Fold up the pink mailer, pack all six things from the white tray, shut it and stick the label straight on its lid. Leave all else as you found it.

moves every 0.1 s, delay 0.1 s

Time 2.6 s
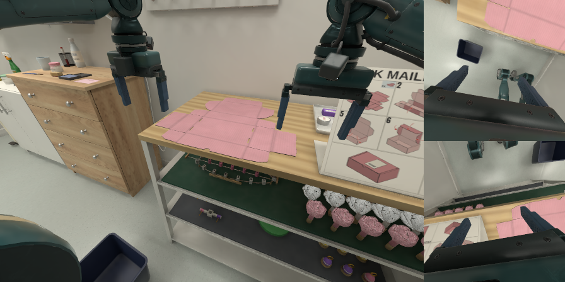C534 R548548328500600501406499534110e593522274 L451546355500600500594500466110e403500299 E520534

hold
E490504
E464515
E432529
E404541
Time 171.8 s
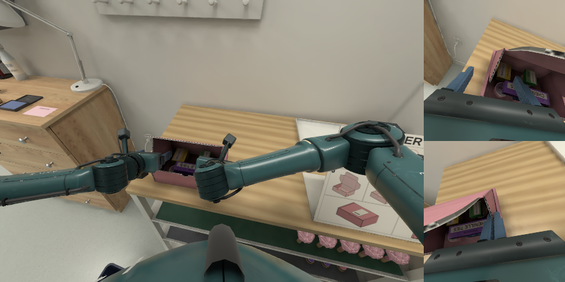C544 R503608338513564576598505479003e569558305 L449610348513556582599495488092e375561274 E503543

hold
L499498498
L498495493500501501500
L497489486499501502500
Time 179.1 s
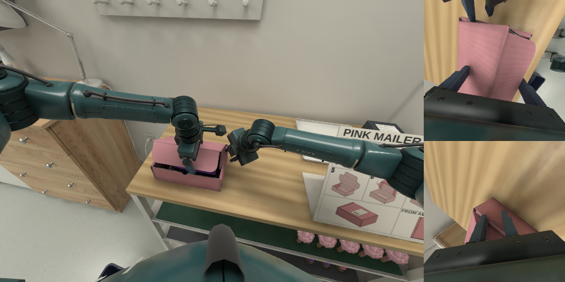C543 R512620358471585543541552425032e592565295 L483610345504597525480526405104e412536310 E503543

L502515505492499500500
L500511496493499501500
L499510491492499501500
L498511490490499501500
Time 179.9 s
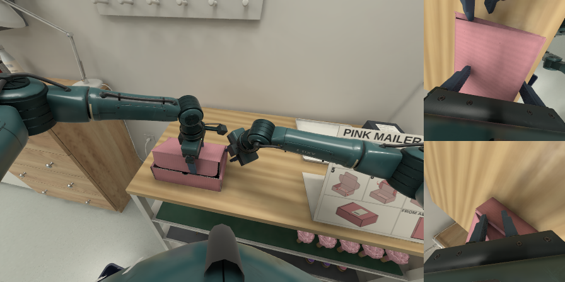C543 R512620357470585543541552425032e592564295 L483615347502599514481514403101e416539311 E503543

L498507490492500501500
Le503500501
hold
hold
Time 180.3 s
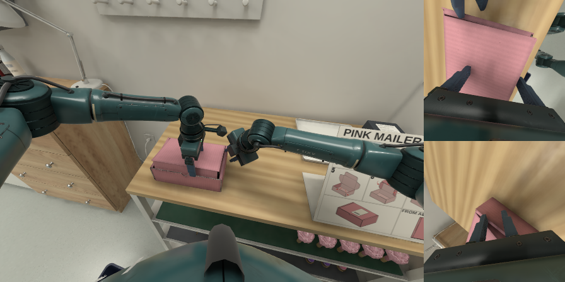C543 R512620357470585543541552425031e592564295 L483617344501600507481507402100e416540311 E503543

L498505492494500501505
L497507487491500502500
L497508485491500502500
L497509486493500501500
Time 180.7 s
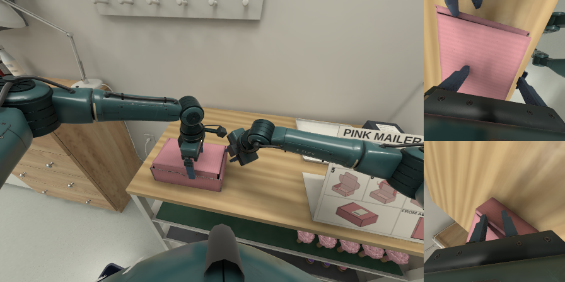C543 R512620357470585543541552425031e592565295 L482617342500600501481501402105e417541311 E503543

L498511489497500500500
L498512493500500500500
L499508496501500500500
hold
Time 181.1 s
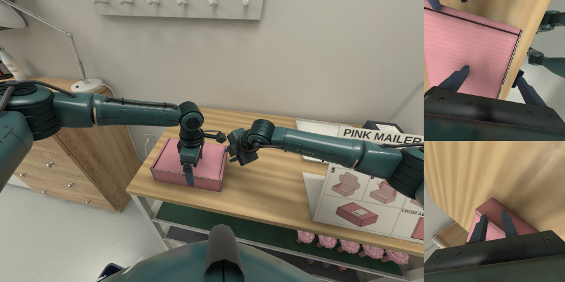C543 R512620357470585543541552425031e592565295 L482620338500600499481499402105e416542311 E503543

L499506497
hold
E498499
E484494
E457484
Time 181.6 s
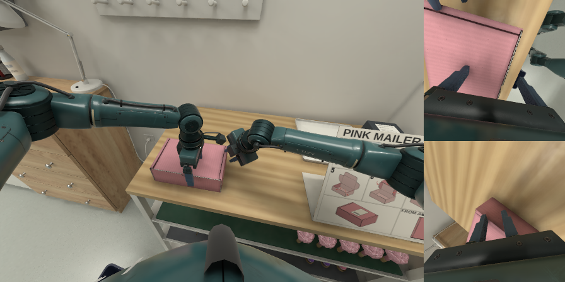C543 R511620357470585543541552425031e592565295 L481621338500600501482501402105e415542310 E503543

E422470
E390458
E366449
E356445
